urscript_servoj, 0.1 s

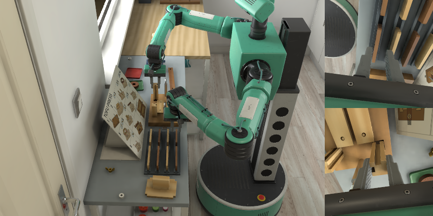R joints 96 21 -98 100 -85 84 -12, 548 -17 125, 0 0 -100, 100 1 0, 25. L joints 91 73 -94 129 91 -82 -33, 433 310 109, 1 -10 -99, 100 1 1, 23. Torso joints 575. Base. Camera 438 1539 1219, 4 -78 -63, -100 -4 -1
servoj([1.6804, 0.3641, -1.7044, 1.7422, -1.4900, 1.4618, -0.2120]) # right
rq_move(197) # right
servoj([1.5800, 1.2748, -1.6327, 2.2579, 1.5859, -1.4383, -0.5835]) # left
rq_move(201) # left
set_torso([0.575])
set_base([0.000, 0.000, 0.0000])

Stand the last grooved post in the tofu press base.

servoj([1.6815, 0.3646, -1.7035, 1.7410, -1.4890, 1.4631, -0.2143]) # right
rq_move(215) # right
servoj([1.5741, 1.3905, -1.6680, 2.2136, 1.5428, -1.4519, -0.7416]) # left
set_torso([0.574])
set_base([0.000, 0.000, 0.0001])
